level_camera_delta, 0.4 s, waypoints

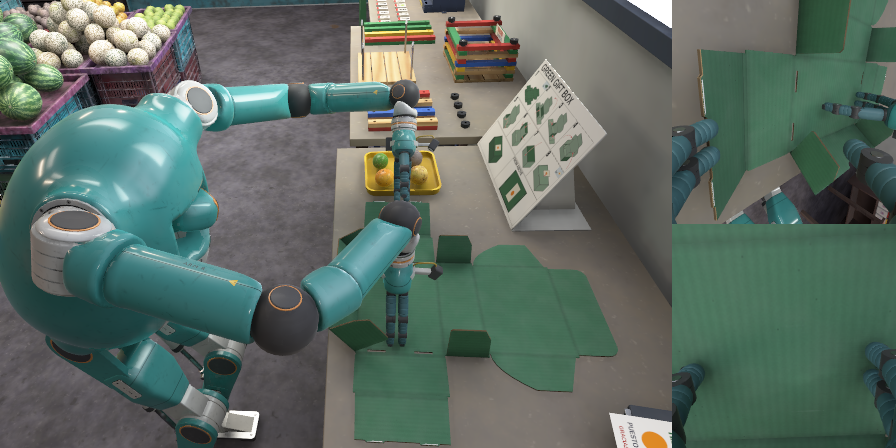R 91 772 669, 0 100 0, -7 0 -100, 125, tips 0 -72 146, 12 70 147, -12 71 147. L 131 679 947, -5 75 -66, -6 -66 -75, 96, tips 0 55 146, 12 -58 146, -12 -58 146. Base. Camera 790, -2 63 78, 100 4 0

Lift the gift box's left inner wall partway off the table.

R499511498500500501485t500503501i500498501m500494501 L500482490499499500491t500500500i500507501m500509501 B500500500
